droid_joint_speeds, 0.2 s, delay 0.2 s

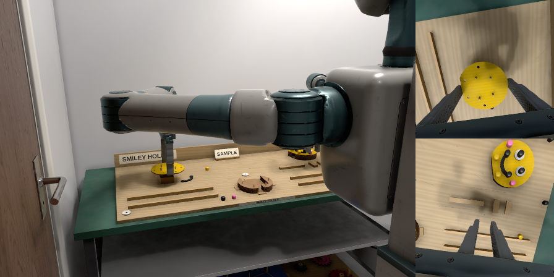R joints 96 40 -98 112 92 -84 -103, 560 -183 919, 0 0 -100, -9 -100 0, 28. L joints 87 51 -90 87 88 -88 -58, 663 378 892, 0 0 -100, 100 -8 0, 112. Torso joints 666. Base. Camera -504 631 1334, 91 -32 -28, -34 -94 -1

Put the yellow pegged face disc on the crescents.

[0.03, 0.00, 0.02, 0.00, 0.04, -0.03, 0.00, 0.78, 0.13, -0.19, -0.15, 0.58, 0.07, 0.04, 0.77, 0.16, -0.021, 0.000, 0.000, 0.00]
